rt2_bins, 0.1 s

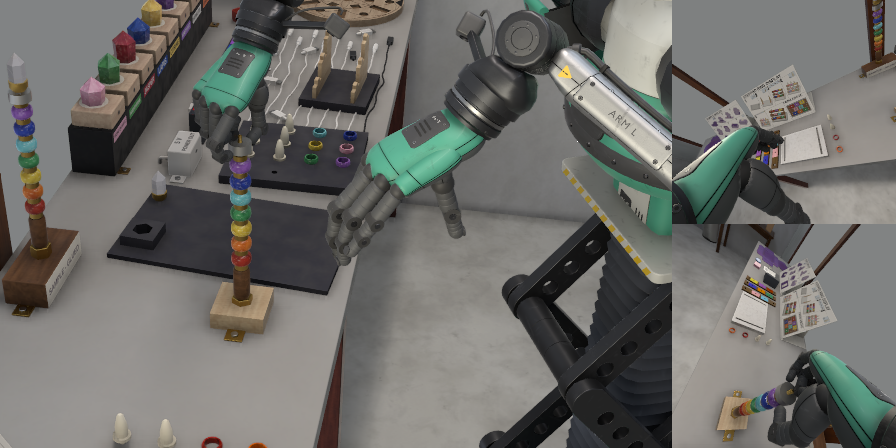R 525 -127 1059, 1 -1 -100, 71 71 0, 22, tips 16 21 107, 17 73 107, 6 44 74, -10 40 66, -22 40 59. L 432 250 1174, 0 0 -100, -100 0 0, 96, tips 15 12 123, 21 -106 124, 4 -106 125, -13 -107 122, -28 -104 102. Base. Camera 712 1075 1751, -21 -81 -55, -97 23 4

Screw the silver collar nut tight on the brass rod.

0 127 128 128 128 128 162 196 128 128 128 128 128 128 128 128 128 128 128 128 128 128 128 128 128 128 128 128 128 0 128 128 128 128 128 128 128 128 128 128 128 128 128 128 128 128 128 128
